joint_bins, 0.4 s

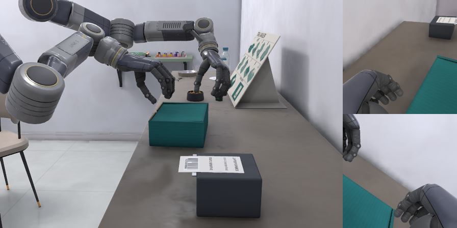R joints 8 55 -82 102 -2 -94 77, 490 33 133, 37 1 -93, 93 1 37, 30, tips 15 25 125, 21 69 125, 4 70 125, -13 70 122, -27 72 109. L joints 41 71 -70 45 106 -76 -33, 595 224 112, -29 -37 -88, -79 61 1, 60, tips 15 -10 124, 21 -84 125, 4 -85 126, -13 -85 122, -28 -87 110. Torso joints 624. Base. Camera 691 -909 342, -17 95 -26, 98 18 -1

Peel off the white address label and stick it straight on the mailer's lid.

175 120 70 150 57 149 156 80 128 126 128 128 128 128 129 126 128 128 128 128 128 128 128 136 134 117 154 122 134 128 158 128 128 128 128 128 128 128 128 128 128 128 128 128 128 128 129 128 128 128
